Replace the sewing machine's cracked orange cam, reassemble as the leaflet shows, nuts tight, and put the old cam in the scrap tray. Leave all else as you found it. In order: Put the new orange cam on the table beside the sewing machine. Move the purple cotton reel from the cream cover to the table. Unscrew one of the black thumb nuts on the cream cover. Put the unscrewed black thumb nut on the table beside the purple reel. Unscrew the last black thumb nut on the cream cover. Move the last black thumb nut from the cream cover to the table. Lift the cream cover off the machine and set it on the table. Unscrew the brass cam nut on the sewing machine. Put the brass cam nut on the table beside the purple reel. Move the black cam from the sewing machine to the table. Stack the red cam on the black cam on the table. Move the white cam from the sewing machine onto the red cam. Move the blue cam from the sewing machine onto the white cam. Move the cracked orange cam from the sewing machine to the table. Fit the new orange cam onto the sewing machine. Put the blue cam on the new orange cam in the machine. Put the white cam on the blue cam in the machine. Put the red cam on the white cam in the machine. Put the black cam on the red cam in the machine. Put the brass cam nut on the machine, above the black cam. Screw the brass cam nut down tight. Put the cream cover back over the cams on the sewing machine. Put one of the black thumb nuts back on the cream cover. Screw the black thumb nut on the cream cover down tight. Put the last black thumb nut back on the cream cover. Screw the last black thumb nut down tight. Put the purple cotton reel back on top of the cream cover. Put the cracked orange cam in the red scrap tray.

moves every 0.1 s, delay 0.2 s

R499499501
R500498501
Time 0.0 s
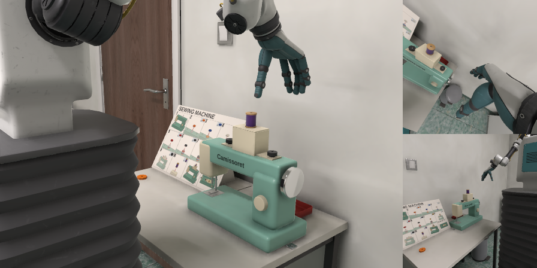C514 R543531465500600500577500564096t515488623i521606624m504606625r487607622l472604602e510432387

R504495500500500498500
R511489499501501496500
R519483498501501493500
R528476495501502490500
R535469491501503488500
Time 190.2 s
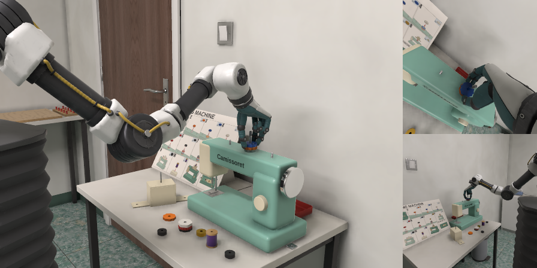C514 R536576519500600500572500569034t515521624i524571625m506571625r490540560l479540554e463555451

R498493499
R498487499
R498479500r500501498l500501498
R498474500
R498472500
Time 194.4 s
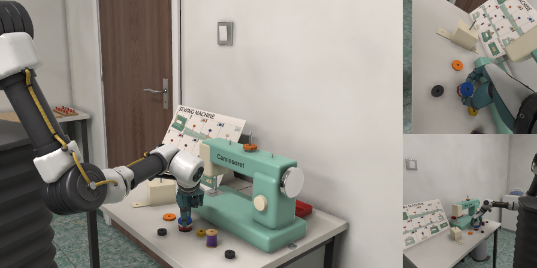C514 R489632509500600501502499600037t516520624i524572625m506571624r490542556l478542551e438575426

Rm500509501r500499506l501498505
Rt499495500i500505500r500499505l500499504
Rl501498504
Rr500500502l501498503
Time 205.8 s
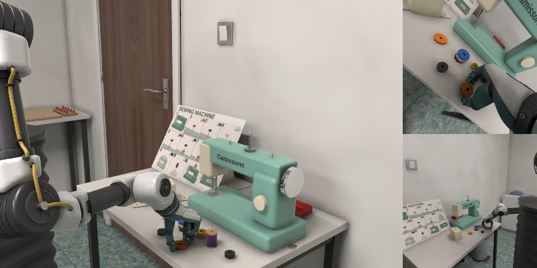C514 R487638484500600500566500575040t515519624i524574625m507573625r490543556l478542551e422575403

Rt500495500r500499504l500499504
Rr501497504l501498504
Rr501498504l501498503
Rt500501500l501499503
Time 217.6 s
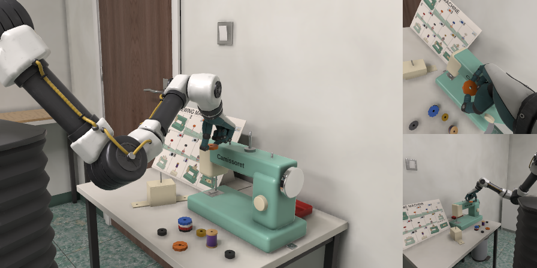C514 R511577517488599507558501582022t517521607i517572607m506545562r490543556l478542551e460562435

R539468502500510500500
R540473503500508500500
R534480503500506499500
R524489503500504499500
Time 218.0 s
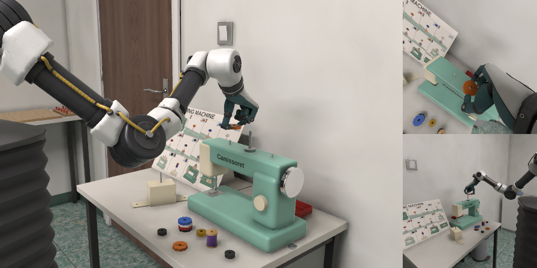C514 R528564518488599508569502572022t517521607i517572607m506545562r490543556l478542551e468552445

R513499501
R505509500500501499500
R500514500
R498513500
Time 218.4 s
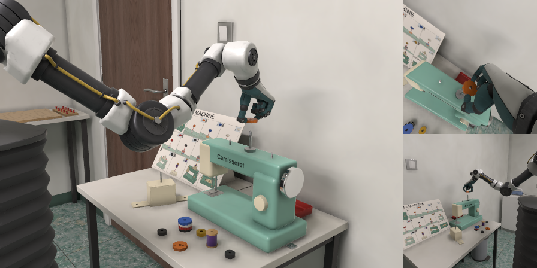C514 R536563519489599508572502570022t517521607i517572607m506545562r490543556l478542551e470549449

R498508500
R498503500
hold
hold
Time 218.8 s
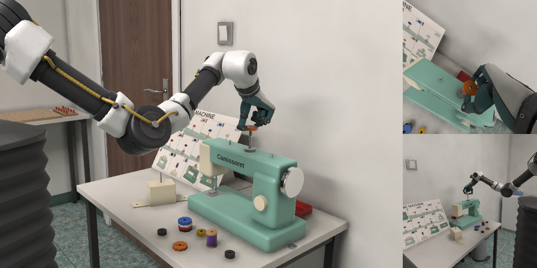C514 R536568519489599509572502569022t517521607i517572607m506545562r490543556l478542551e468550449

hold
hold
hold
R498498499
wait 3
R499499500
R499501499
R499502499
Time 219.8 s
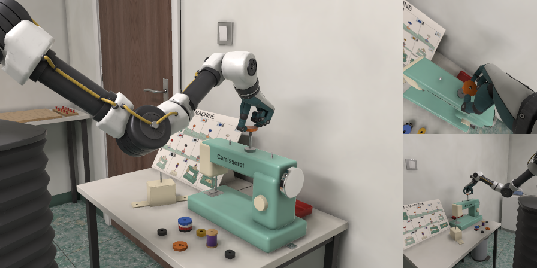C514 R536568519489599509572502569022t517521607i517572607m506545562r490543556l478542551e468551448

R499502499t499508498
hold
hold
hold
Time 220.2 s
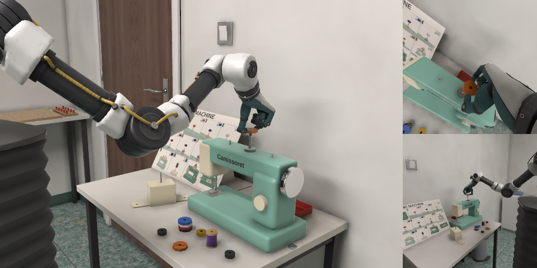C514 R536570519489599508572502569022t516521607i517572608m506545562r490543556l478542551e468551448

R498502499
R498505499
R498507500
R499506500
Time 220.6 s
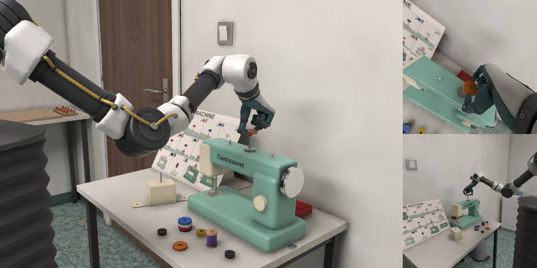C514 R536571519489599509572502569022t515521607i517572608m506545562r490543556l478542551e468551448

hold
hold
R498498499
hold
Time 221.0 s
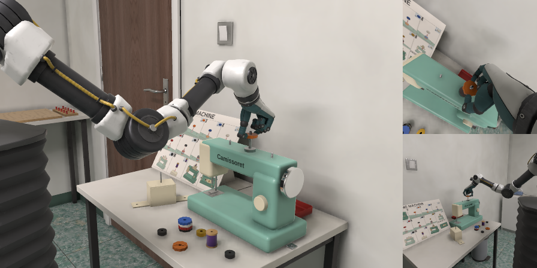C514 R536573519489599508572502569022t515521607i517572608m506545562r490543556l478542551e467552448

hold
R499503499
R499509499
R498514500
R498516500t501508497
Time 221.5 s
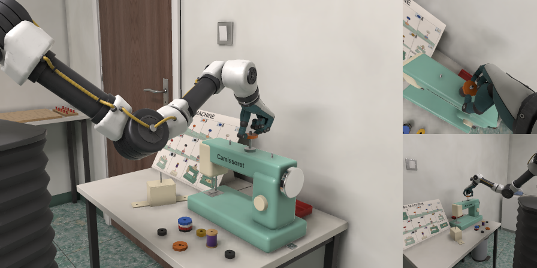C514 R536574519489599509572502569022t515521607i517572608m506545562r490543556l478542551e467553447

R499513500
R499508499
R498503499
hold
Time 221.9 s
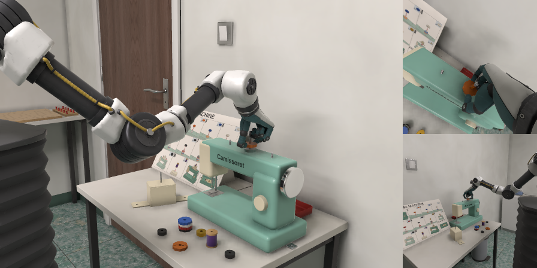C514 R536581519489599508572502569022t516521606i517572608m506545562r490543556l478542551e465554447

hold
R499498500t501506498i501494498
Rt500502500i500498500
Rt500499500i500501500
Rt499497500i499503500
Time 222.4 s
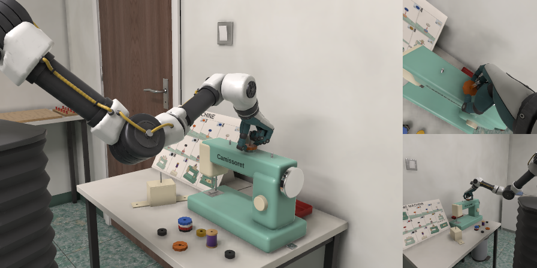C514 R536582519489599508572502569022t516521606i517572608m506545562r490543556l478542551e465555447

Rt498495501i499505500
Rt498490506i499509505m500499505r500498504l501498503
Rt500493504i499507504m500499506r500499503l500499503
Ri499503503m500500506r500498507l501498505
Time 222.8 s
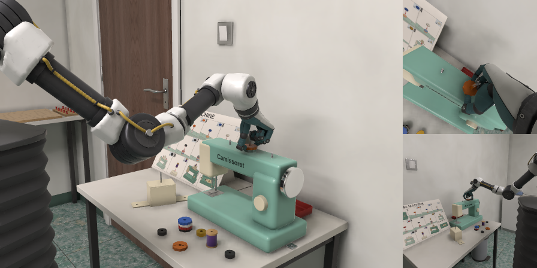C514 R536582519489599509572502569028t515517607i516576608m506545562r490543556l478542551e465555447

Rt501500500m500500506r500500504l500499503
Rm500500506r500499503l500500502
Rr500500502l500500502
Rr500500502
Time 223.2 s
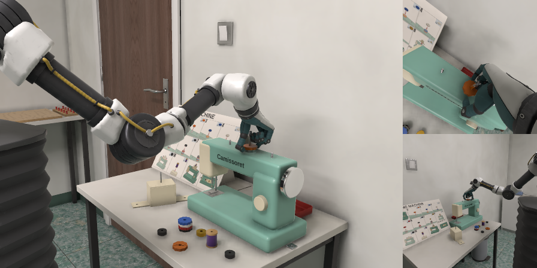C514 R536582519489599509572502569036t515512611i515581612m506544571r490541562l478540556e465555447

R498497499r500500502
R498491499r500500502l501500501
R499484500l501500501
R499475500r500499501
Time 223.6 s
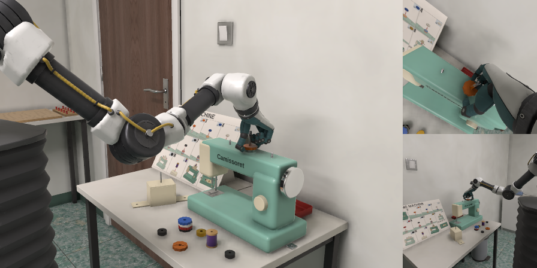C514 R536581519489599508572502569035t515512611i515581612m506544574r490541565l478540558e465554447

R499469500l500499501
R499465500
R498466500
R498471499
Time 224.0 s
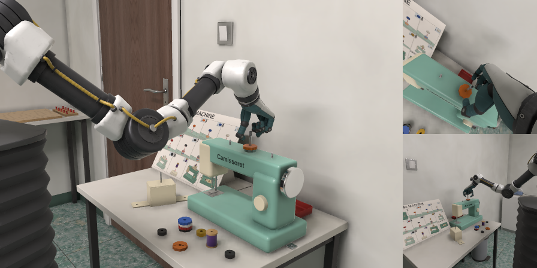C514 R536568519489599509572502569035t515512611i515581612m506544574r490540566l478539559e468551448

R499479499
R499487500
hold
hold
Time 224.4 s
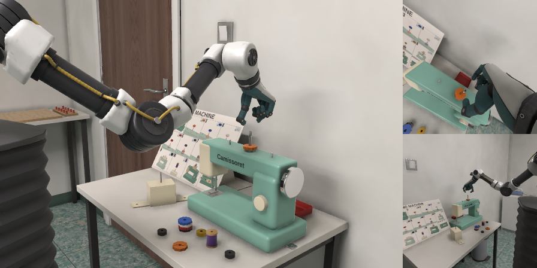C514 R536561519489599509572502569035t515512611i515581612m506544574r490540566l478539559e470548449

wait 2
Rt500498503i501503504m500500504
Rt501492510i503511511m499505523
Rt501484513i503519512m498525543
Rt501480509i507519507m499549544
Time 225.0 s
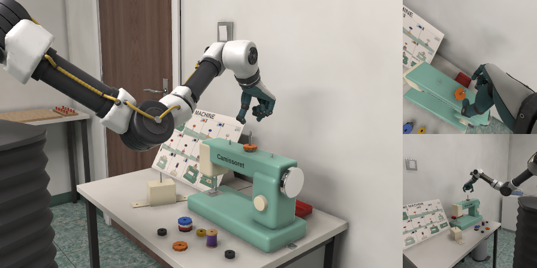C514 R536561519489599509572502569040t515510615i516586617m506543581r490540566l478539559e470548450

Rt500484502i506510502m500551528
Rt499491499i505505500m502537508
Rm502520501
hold
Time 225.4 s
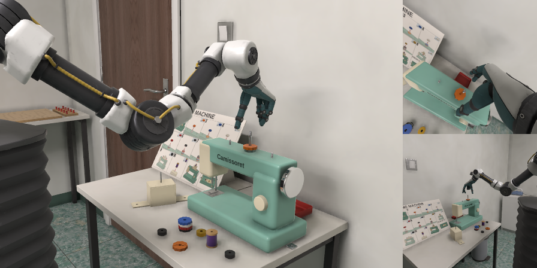C514 R536561519489599509572502569096t516488623i523605624m505599625r490540566l478539559e470548450

hold
R493499499500499500500t500505502i500494501m500494500
R485499499500497500500t500512502i500488501m500489500
R473501498499494499500t500511501m500489500
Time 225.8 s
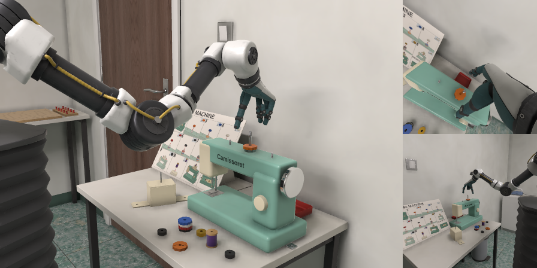C514 R535561519489599509572502570096t515488623i523602625m506605626r490540566l478539559e470548449

R463505496499492498500t500512500m500489499
R456512492499489498500i501494499m500489500
R456518488499487499500i501492499m500494500
R458526485499485499500t500503498m500495500
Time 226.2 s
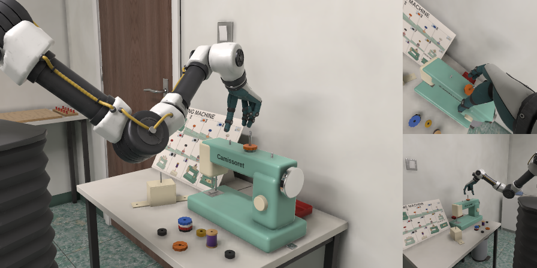C514 R522564517491599506564501577071t515504626i523591626m506589625r490540566l478539559e466555441

R462532483499484498500i500496500m500497500
R467538484499483498500t500505500m500497500
R471540486499483498500t500503500i500498500
R474543489499484498500t500508500i499496500m500497500r500500499l501501499
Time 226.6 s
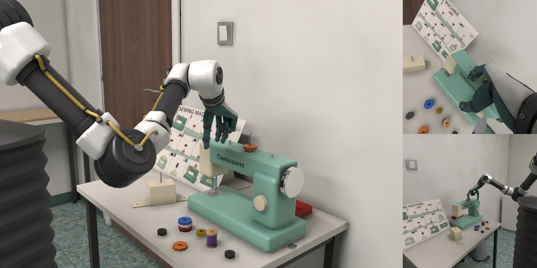C514 R506578510493600503545501589062t515507624i524583626m506584625r490540566l478539559e461560424

R476544492499485498500t500503500i500499500m500498500r500501500l501500500
R478546496500486498500t500501500i500501500m500501500
R479547499500486497500m500501500r500500501l500500501
R481548503500487497500i500502500
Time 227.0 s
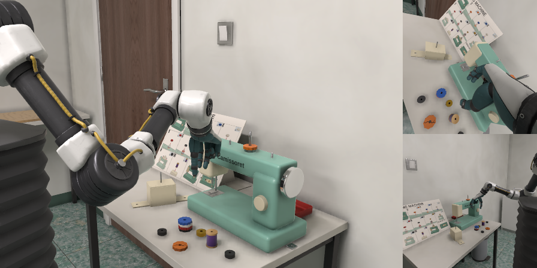C514 R497596506496600500524501597055t515512624i524582626m506582625r490541566l479539559e453566416

R482547505500488498500
R486544507500491499500
R489540507500493499500
R494528505500495499500
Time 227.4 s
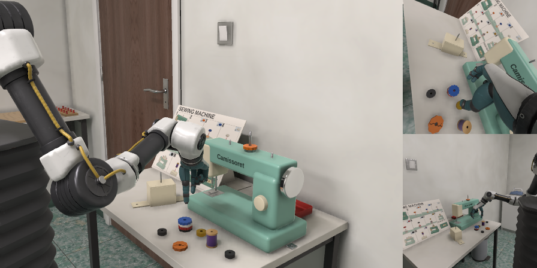C514 R490617508499600500507500600057t515511624i524583626m506583625r490540566l479539560e443572421

R497517502500497499500
hold
R499501500
hold
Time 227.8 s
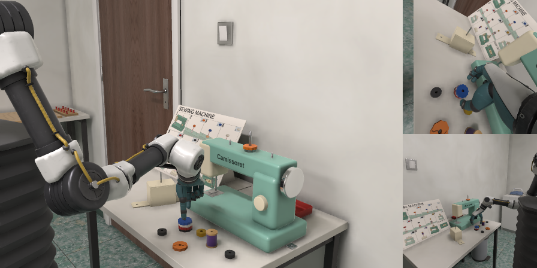C514 R488626509500600500502500600057t515511624i524583626m506583625r490540566l479539560e439574424

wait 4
R500499501
hold
hold
hold
R499502500
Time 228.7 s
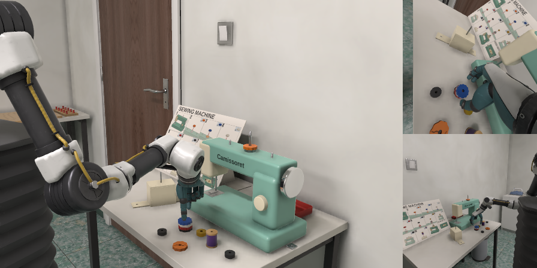C514 R489626509500600500502500600057t515511624i524583626m506583625r490540566l479539560e439574425

R499507500
R499511500
R500513500
R499510501
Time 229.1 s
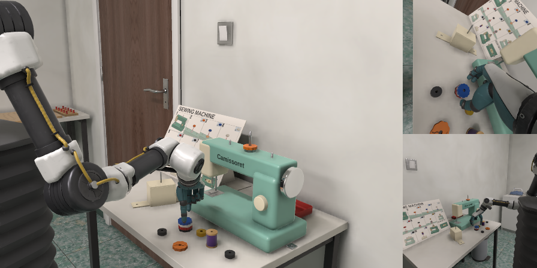C514 R489629509500600500502500600057t515511624i524583626m506583625r490540566l479539560e439575425

R499506500
R499502500
hold
hold
